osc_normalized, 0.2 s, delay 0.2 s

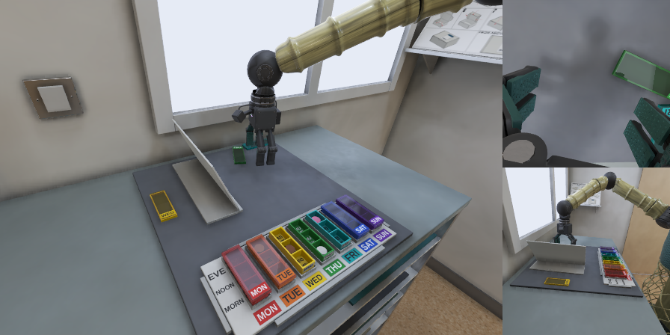R 811 -271 59, -1 1 -100, 80 -60 -1, 108. Base. Camera 447 229 398, 52 -67 -53, -77 -64 4

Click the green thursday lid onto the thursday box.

[0.205, -0.014, -0.051, -0.006, -0.009, -0.057, -0.93, 0.000, 0.000, 0.000]
